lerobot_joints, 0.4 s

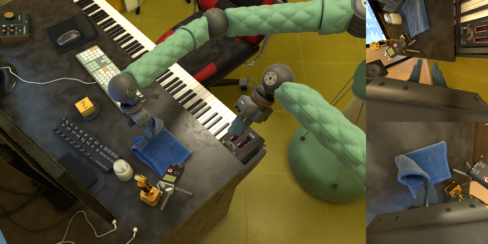R joints 76 52 -60 71 95 -97 19, 914 -481 110, 0 36 -93, 0 93 36, 6. L joints 99 5 -91 104 -122 90 -15, 709 -261 178, 64 -6 -77, -69 40 -61, 26. Torso joints 499. Camera 1074 -8 993, -28 -42 -87, -76 64 -7
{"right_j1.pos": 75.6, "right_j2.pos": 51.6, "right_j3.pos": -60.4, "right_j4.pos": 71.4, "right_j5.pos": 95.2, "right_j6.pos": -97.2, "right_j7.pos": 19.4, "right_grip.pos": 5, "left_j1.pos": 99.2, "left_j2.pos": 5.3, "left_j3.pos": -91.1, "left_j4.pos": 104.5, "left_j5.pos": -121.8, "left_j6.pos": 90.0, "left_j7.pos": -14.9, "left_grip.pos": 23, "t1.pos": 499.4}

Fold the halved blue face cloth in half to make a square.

{"right_j1.pos": 72.6, "right_j2.pos": 50.7, "right_j3.pos": -60.7, "right_j4.pos": 76.1, "right_j5.pos": 97.3, "right_j6.pos": -92.3, "right_j7.pos": 24.0, "right_grip.pos": 0, "left_j1.pos": 99.1, "left_j2.pos": 5.3, "left_j3.pos": -91.2, "left_j4.pos": 104.5, "left_j5.pos": -121.8, "left_j6.pos": 90.0, "left_j7.pos": -14.9, "left_grip.pos": 23, "t1.pos": 499.6}
